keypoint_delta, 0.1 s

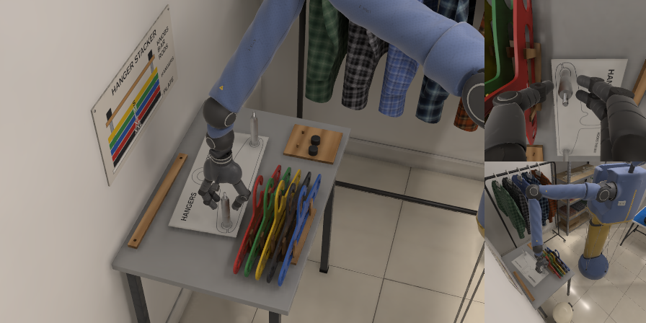R -104 1611 1449, 0 100 0, -95 0 31, 41, tips 0 -32 176, 15 30 178, -15 32 178. Base. Camera 2504, -2 71 71, 100 3 0

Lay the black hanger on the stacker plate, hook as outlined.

R500486499495500502503500500t500500500i500500500m500499500 B500500500
